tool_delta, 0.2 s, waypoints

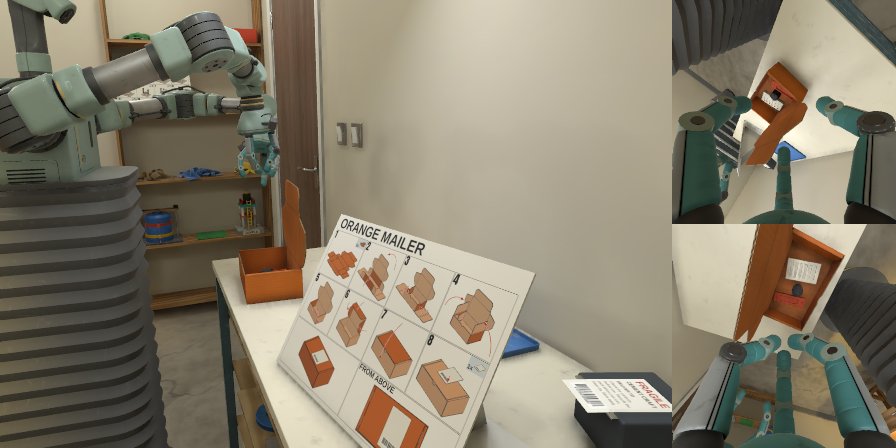R -199 135 1248, 8 100 6, -99 9 -14, 11, tips 0 -13 147, 12 7 147, -12 7 147. L -237 182 1445, -3 87 -49, 9 49 87, 82, tips 0 49 146, 42 -25 146, -43 -25 147. Base. Camera 451, 0 23 97, 100 2 0

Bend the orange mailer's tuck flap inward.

R493473503505498494489t500506499i494497499m506497499 L460494532525489485501t500500500i500500500m500500500 B500500500
